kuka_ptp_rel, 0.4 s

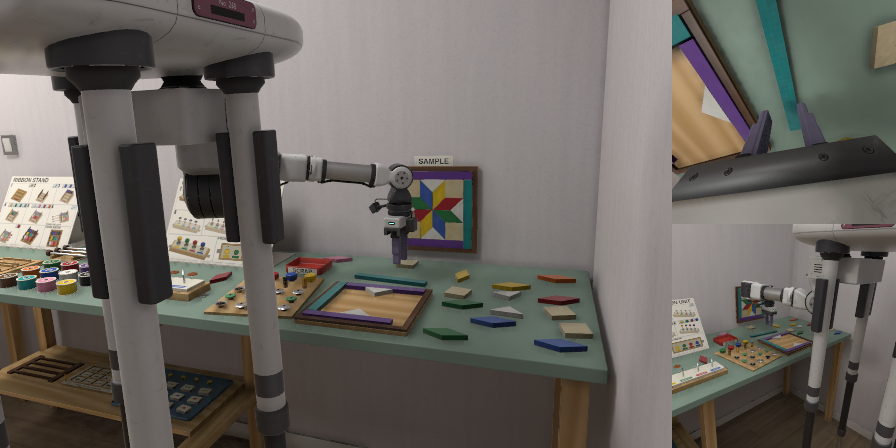R joints -22 92 98 85 87 82 34, 778 -200 76, -1 0 -100, 99 -11 -1, 36. Torso joints 664. Base. Camera -584 -583 479, 90 38 -21, 38 -93 -4

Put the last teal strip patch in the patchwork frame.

PTP_REL {A1 0.70, A2 -0.38, A3 0.22, A4 -1.61, A5 0.13, A6 -0.18, A7 0.87}
